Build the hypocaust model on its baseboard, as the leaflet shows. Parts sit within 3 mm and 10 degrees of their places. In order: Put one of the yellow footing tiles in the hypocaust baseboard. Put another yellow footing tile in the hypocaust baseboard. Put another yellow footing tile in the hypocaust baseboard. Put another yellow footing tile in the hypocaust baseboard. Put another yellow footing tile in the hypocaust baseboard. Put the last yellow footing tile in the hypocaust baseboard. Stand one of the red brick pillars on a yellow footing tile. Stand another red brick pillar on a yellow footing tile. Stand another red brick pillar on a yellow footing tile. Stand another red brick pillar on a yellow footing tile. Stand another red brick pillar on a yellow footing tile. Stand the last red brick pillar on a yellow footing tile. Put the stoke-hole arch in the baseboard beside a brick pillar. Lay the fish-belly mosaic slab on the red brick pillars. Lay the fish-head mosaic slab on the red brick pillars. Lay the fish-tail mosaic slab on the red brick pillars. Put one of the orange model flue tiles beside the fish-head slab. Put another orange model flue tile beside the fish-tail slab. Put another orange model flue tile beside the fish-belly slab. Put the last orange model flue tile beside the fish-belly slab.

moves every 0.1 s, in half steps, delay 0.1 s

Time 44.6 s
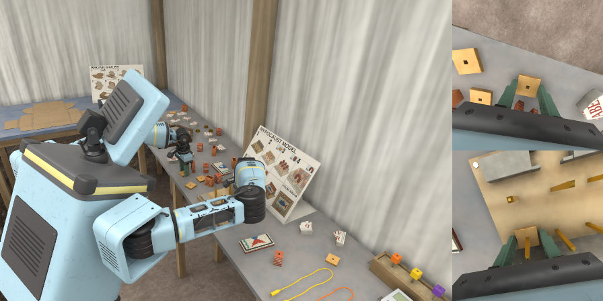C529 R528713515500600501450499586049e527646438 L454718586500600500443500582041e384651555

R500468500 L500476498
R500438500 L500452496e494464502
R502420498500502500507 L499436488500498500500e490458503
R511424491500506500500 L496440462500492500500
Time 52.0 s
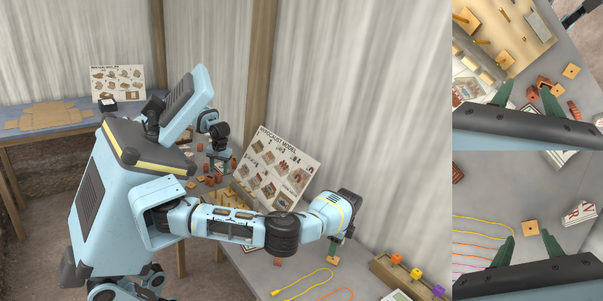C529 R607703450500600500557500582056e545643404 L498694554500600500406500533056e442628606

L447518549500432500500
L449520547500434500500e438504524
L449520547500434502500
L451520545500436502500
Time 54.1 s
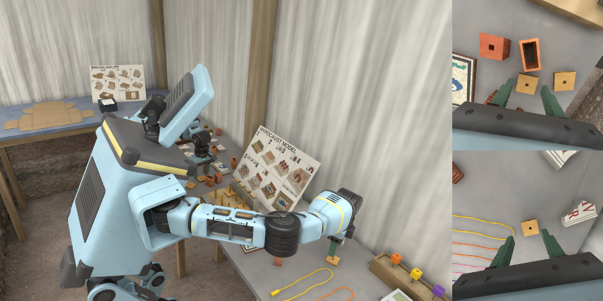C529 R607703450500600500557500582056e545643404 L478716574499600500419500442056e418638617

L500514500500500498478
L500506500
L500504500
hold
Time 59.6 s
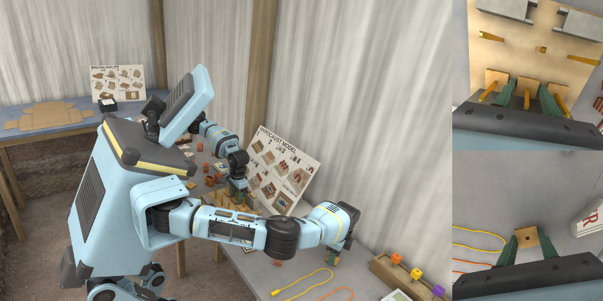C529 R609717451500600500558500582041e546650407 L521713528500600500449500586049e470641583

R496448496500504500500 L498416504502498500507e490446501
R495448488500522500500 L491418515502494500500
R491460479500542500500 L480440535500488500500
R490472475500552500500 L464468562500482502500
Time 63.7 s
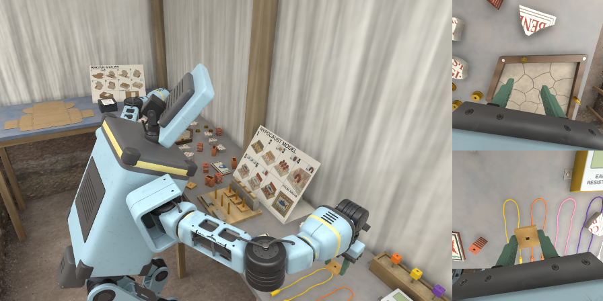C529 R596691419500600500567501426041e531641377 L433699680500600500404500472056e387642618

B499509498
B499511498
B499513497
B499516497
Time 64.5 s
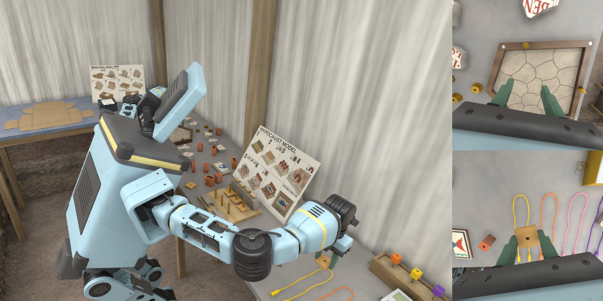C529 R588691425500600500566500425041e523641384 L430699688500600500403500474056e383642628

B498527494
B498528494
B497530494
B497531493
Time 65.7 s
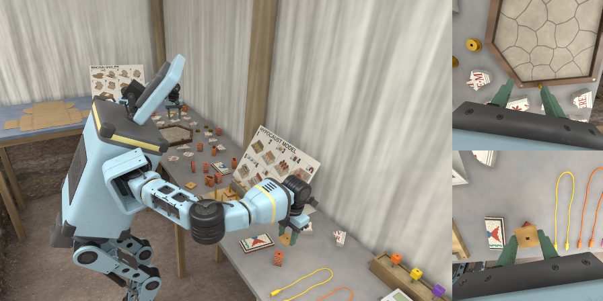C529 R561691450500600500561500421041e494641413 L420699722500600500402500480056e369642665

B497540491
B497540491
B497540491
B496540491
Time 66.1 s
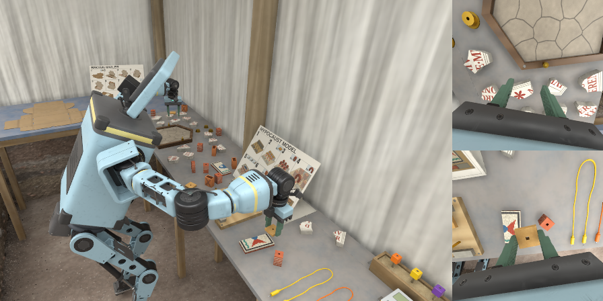C529 R551691460500600500559500419041e482641425 L417699736500600500402500483056e364642680

B496540492
B497540492
B497539491
B497538491
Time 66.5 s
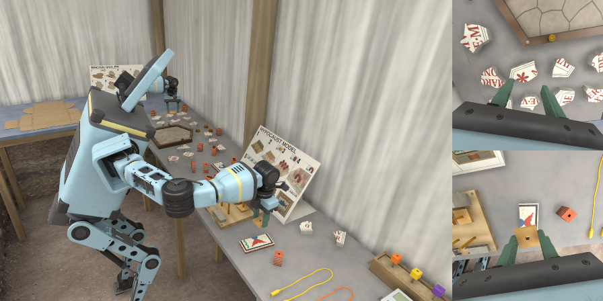C529 R540691471500600501557500418041e471641438 L413699751500600500401500485056e360642696

B497537492
B497536492
B497535492
B497534493
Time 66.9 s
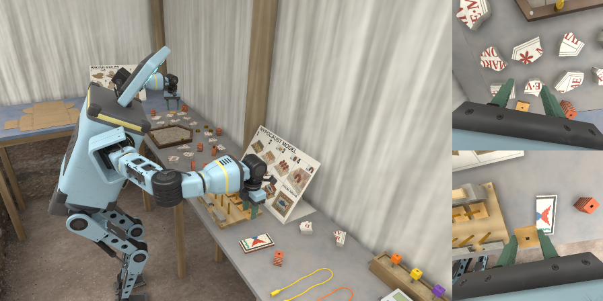C529 R531691481500600500554500416041e460641449 L411699764500600500401500488056e356642710

B497533493
B497531493
B497529494
B497527494
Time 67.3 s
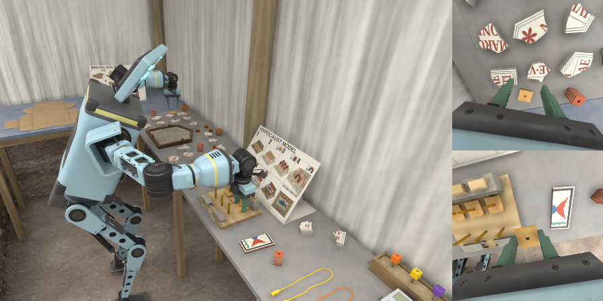C529 R522691490500600500553500415041e451641460 L409699776500600500401500490056e353642724

B498526494
B498524495
B498522496
B498519496
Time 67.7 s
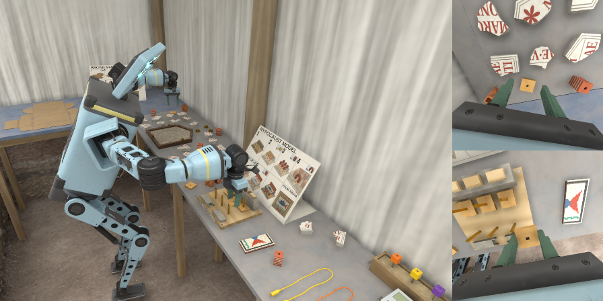C529 R516691498500600500551500414041e445641469 L408699785500600500400500492056e350642734

B499517496
B499515497
B499512497
B499510498
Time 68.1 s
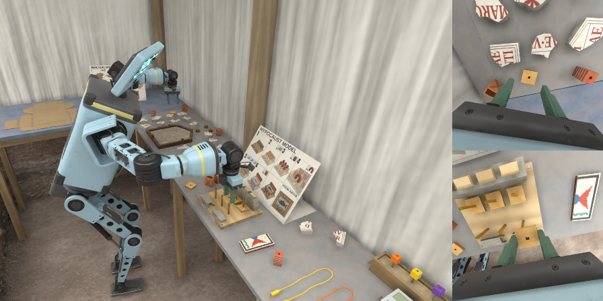C529 R512691503500600500550500414041e440641475 L407699792500600500400500493056e349642741

B499507498
B499505499
hold
hold
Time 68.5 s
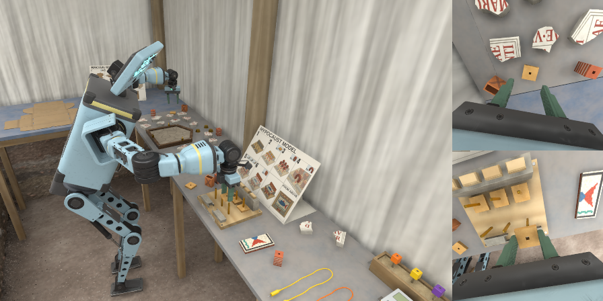C529 R510691505500600500550500413041e438641478 L406699794500600500400500493056e348642744

hold
hold
hold
hold
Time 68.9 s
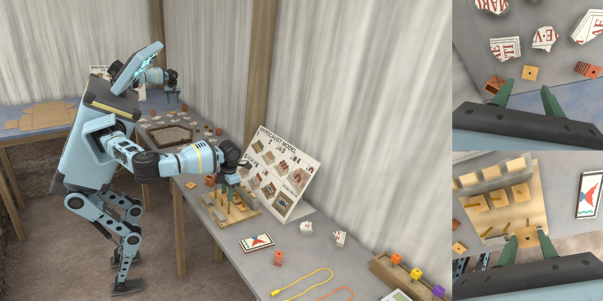C529 R510691505500600500550501413041e438641478 L406699794500600500400500493056e348642744

hold
R510510501
R516522503500498498500
R514530503
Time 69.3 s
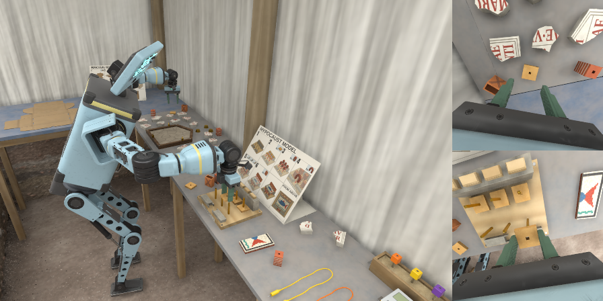C529 R511692505500600501550501413041e439641478 L406699794500600500400500493056e348642744

R506532502
R502532500
R500536500
R500552500
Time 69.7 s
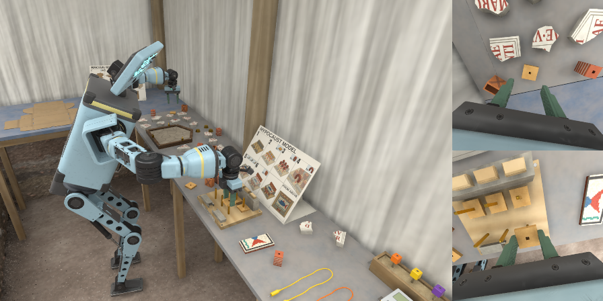C529 R513699506501600500550500414041e440643479 L406699795500600500400500493056e348642744

R500568500
R500558500
R500536500502500500510
R500514500502500500507
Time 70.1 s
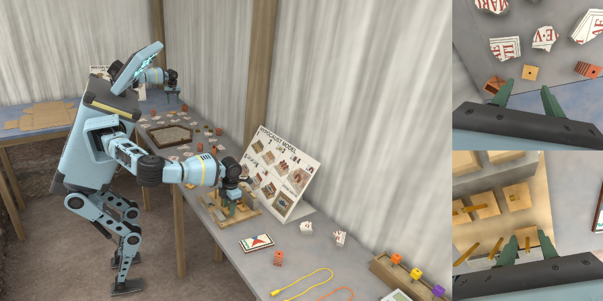C529 R513711506500600500550500414041e440646479 L406699794500600500400500493056e348642744

hold
hold
R500500500
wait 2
R500486500
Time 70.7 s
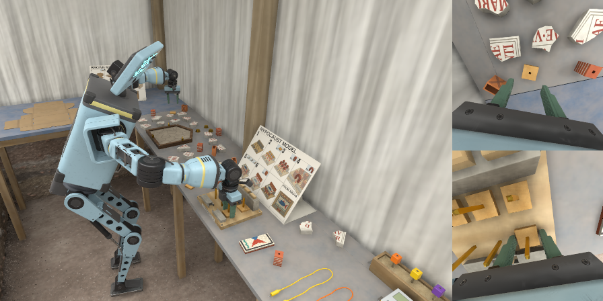C529 R513713506500600501550501414048e441647480 L406699795500600500400500493056e348642744

R500470500
R502444502
R498426504500498500508
R489430511500496500500
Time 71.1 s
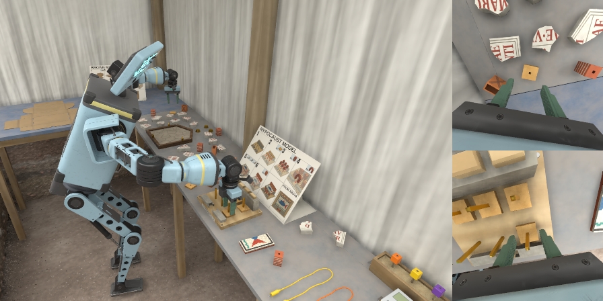C529 R513706506500600501550501414048e440645479 L406699794500600500400500493056e348642744

R478448525498494500500e491480491
R459472547498490500500
R442488564500486500500
R433498572500484502500
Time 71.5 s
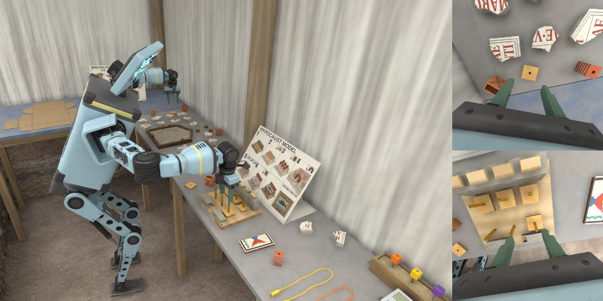C529 R508695512501600500555500416056e438642477 L406699794500600500400500493056e348642744

R433500576500484502500
R431500578502484502500
R431500578502484500500
R431504578500482500500e510492505
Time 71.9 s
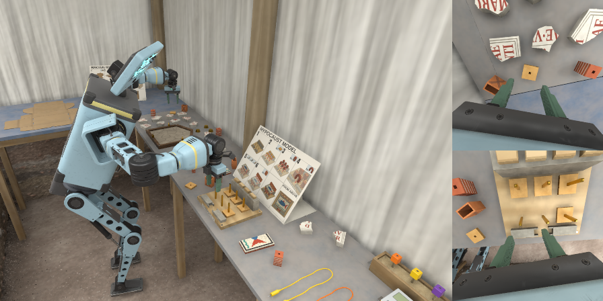C529 R493694528501600500564500423056e436643476 L406699795500600500400500493056e348642744

R431508578500482502500
R433514576500484502500
R433522574502484502500
R437526570502484502500
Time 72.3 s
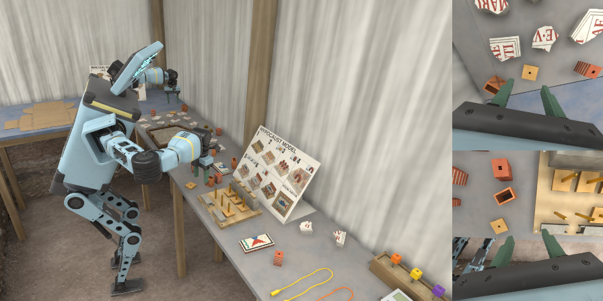C529 R478696544501600500574499432056e438642478 L406699795500600500400500493056e348642744

R444528562500486500500
R461528544500490500500e523498522
R478524525
R491512509
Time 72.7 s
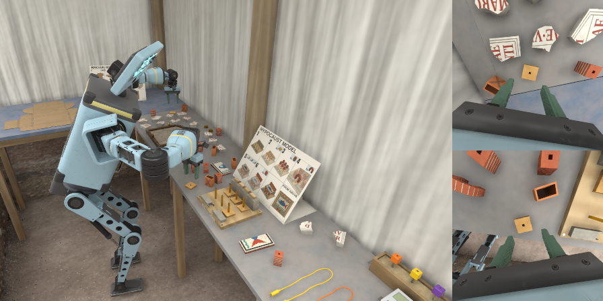C529 R467702557500600500580499440056e444642483 L406699795500600500400500493056e348643744

hold
hold
hold
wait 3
R500510500
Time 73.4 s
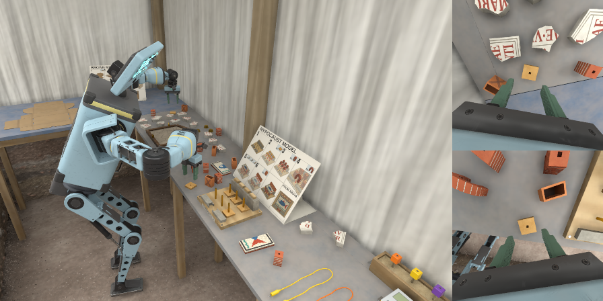C529 R466704558500600500580500440056e445642484 L406699795500600500400500493056e348643744

R502522502
R502540502500498500500
R502552502
R502550500
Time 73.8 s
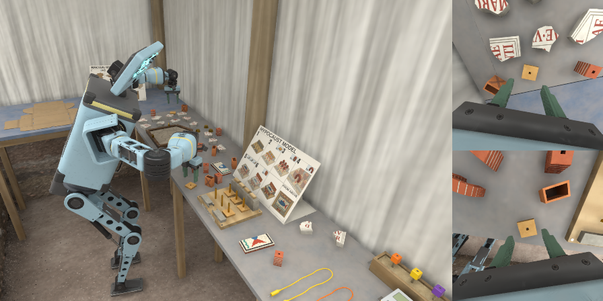C529 R466708559500600500581500441056e446644485 L406699795500600500400500493056e348643744

R500540500
R500526500
R500514500500500500478
R500506500
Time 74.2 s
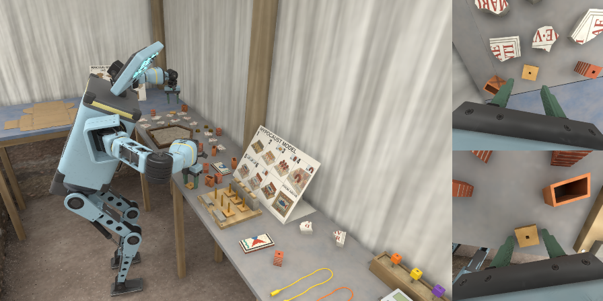C529 R466717559500600500581500441056e446647486 L406699795500600500400500493056e348643744

R500504500
hold
hold
R500490500
R500474500500500500504
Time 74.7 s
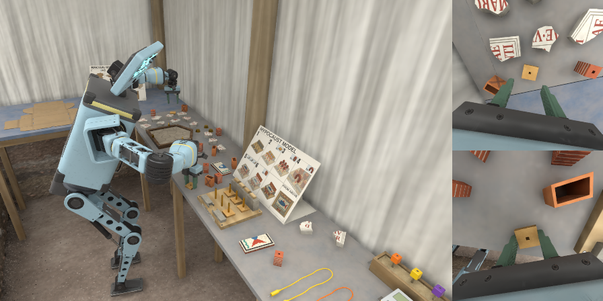C529 R466718559500600500581500441041e447647486 L406699795500600500400500493056e348643744

R506450494500502500500e493474491
R515434485500506500500
R534436466500512500500
R552446447500518500500
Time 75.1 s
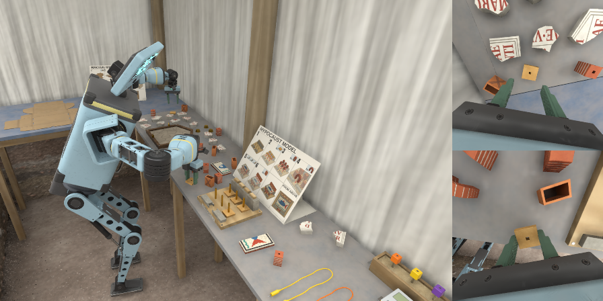C529 R467708557500600500580500439041e445643484 L406699795500600500400500493056e348643744

R562454436500520500500
R566458434500520500500
R567462432500520500500
R569468430498520498500
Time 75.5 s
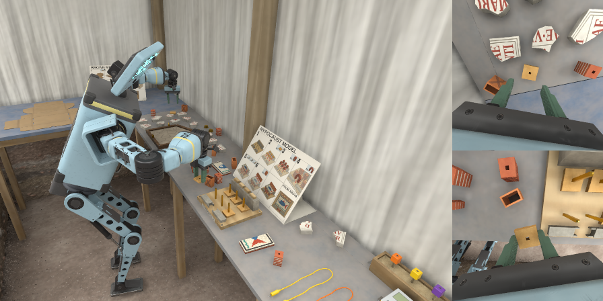C529 R480698545500600501570501429041e439642479 L406699794500600500400500493056e348643744

R571480426498520498500e493494491
R571490426500520500500e496494498
R567496430500520500500e502496502
R560502436500518498500
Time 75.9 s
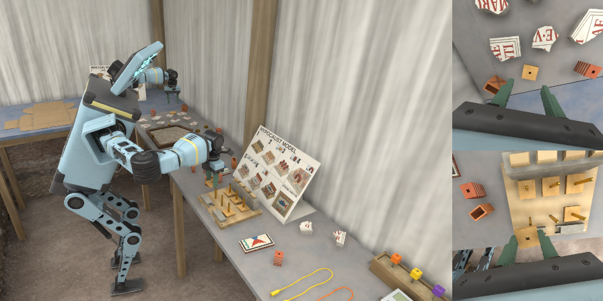C529 R495692529500600501559501419041e437641477 L406699795500600500400500493056e348642744

R543508455498512498500
R526512474498506498500
R513508491
R504502498
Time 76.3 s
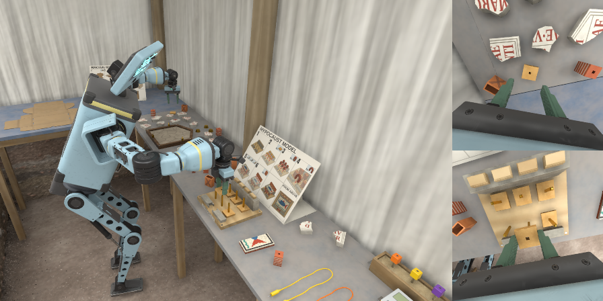C529 R505694519501600501551500414041e438642478 L406699794500600500400500493056e348642744

R500500500500500500500
hold
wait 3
R500510502
R500518500
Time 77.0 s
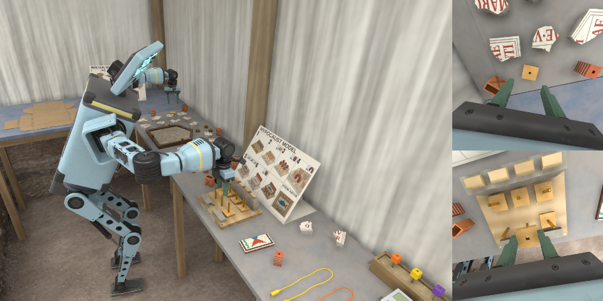C529 R505694518501600501551500414041e439642478 L406699795500600500400500493056e348642744

R500522500
R500522500
R500530500
R500542500
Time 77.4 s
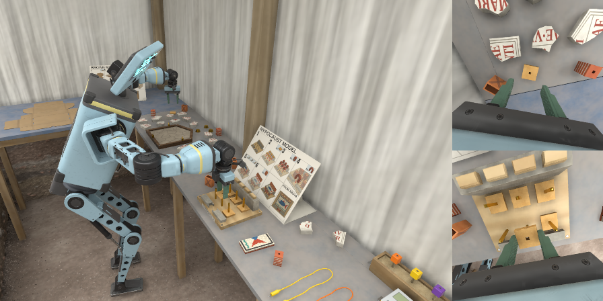C529 R505699519501600501551500414041e439643478 L406699795500600500400500493056e348642744

R500556500
R500558500
R500544500
R500526502500500500510
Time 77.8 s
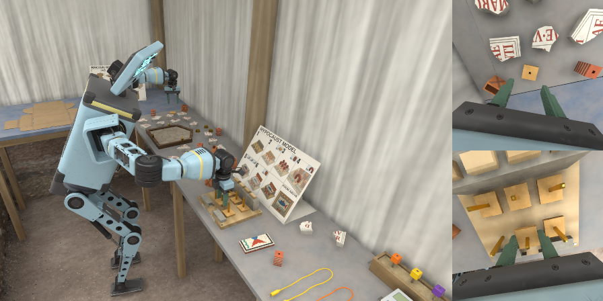C529 R505709519501600501551500414041e439646478 L406699795500600500400500493056e348642744

R500512502500500500507
hold
hold
hold
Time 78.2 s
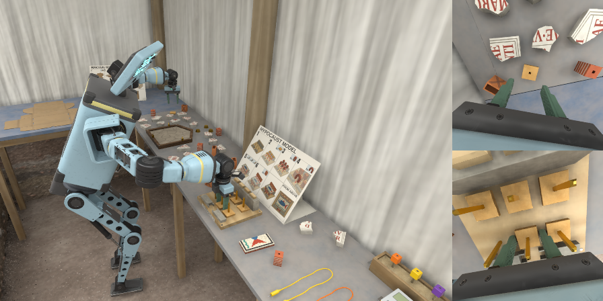C529 R505713519501600501551500414048e440647479 L406699795500600500400500493056e348642744

hold
L498512498
L496528496
L494552494500498500500
L493570491
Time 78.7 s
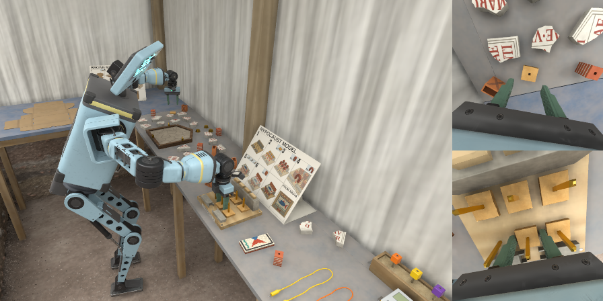C529 R505713519501600501551500414048e440647479 L406702794500600500400500493056e348643744

L494570494
L498556496
L500536498
L500520500500500500478
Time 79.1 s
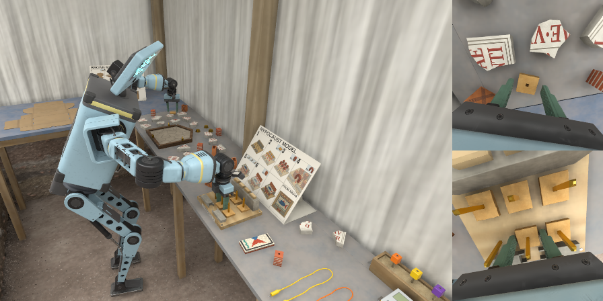C529 R505713519501600501551500414048e440647479 L405716793500600500400500492056e347647744

L500508500
L500502500
L500502500
hold
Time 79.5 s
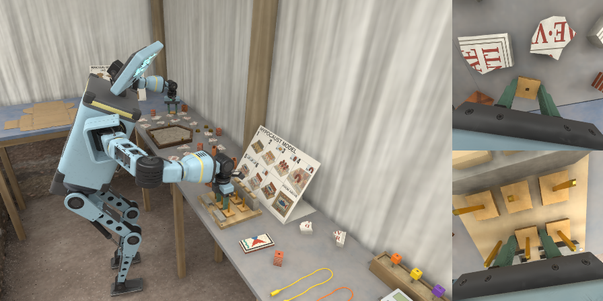C529 R505713519501600501551500414048e439647479 L405719793500600500400500492042e347648744

hold
R500486500 L500494500
R500468500 L500484500
R500440500e498480498 L500466500
R500424504500500500496e496474498 L500452500
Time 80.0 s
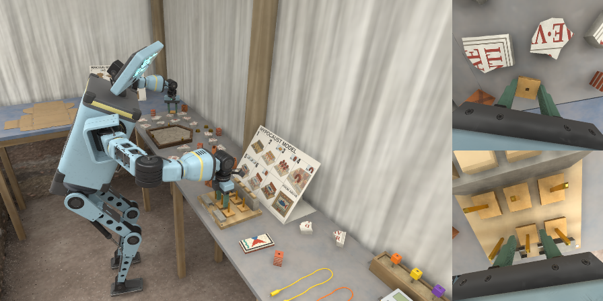C529 R505708519501600501551500414048e439646478 L405716793500600500400500492042e347647744

R499430520500498500500 L500436500
R495450540 L500430500
R494474568500496502500 L500434500
R490492592500494502500 L500446498
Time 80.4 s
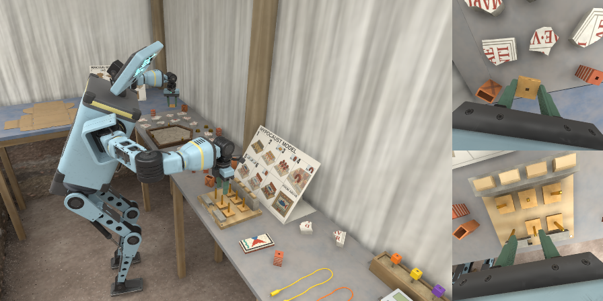C529 R505695525501600501552500414044e440642480 L405702793500600500400500492042e345645744

R487500603500492500500 L500462498
R485500605500494500500e541484547 L502478500
R485502605500494500500 L500490500e502494502
R487504605500494500500 L500496500e500494502
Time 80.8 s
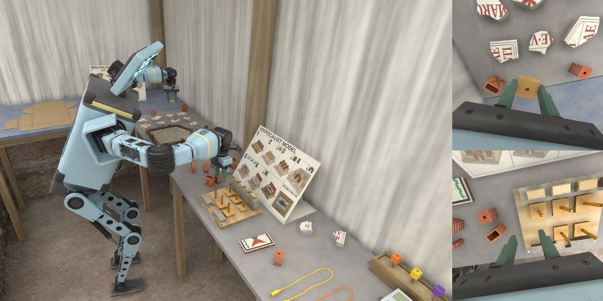C529 R502695547500600500556500417044e448639488 L405695792500600500400500492042e345643744

R489508602500494500500 Le500496502
R490514592500494502500
R492516566
R494520536500498500500
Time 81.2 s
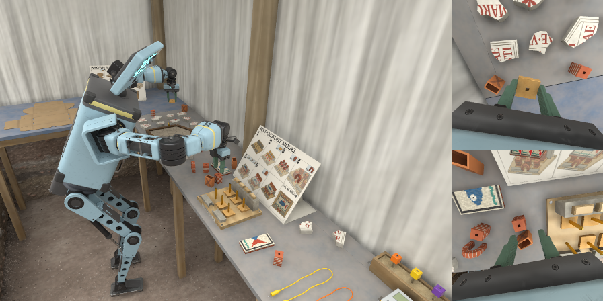C529 R499697568500600500559500420044e457637502 L405695792500600500400500492042e345642744

R497512514
hold
hold
hold
R502510504502498500500
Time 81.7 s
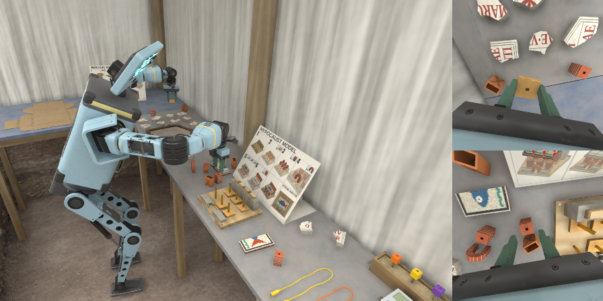C529 R499699571500600500560500420044e459638505 L405695792500600500400500492042e345642744

R502520506
R500536506
R500548504500500498500
R500548502
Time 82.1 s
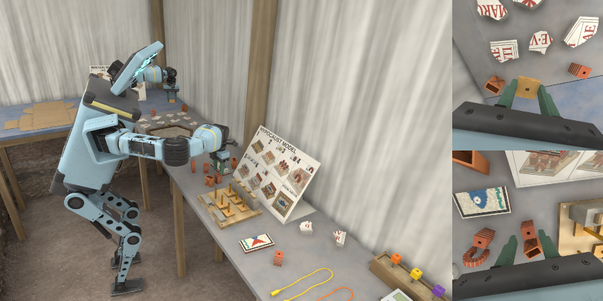C529 R499704572500600501560501420044e459640506 L405695792500600500400500492042e345642744

R500536502500500500478
R500524500
R500516500
R500510500
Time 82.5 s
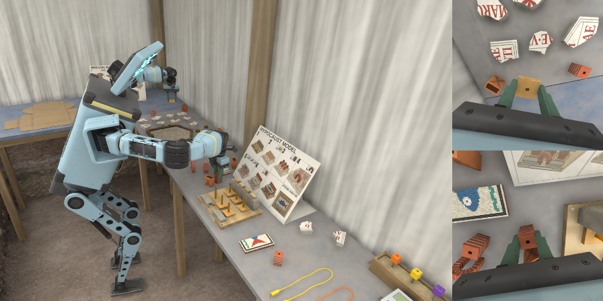C529 R499711572500600500560500420030e460644506 L405695792500600500400500492042e345642744

hold
hold
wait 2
R500502500 L507500486500502500500
R500492500 L514498469500504500500
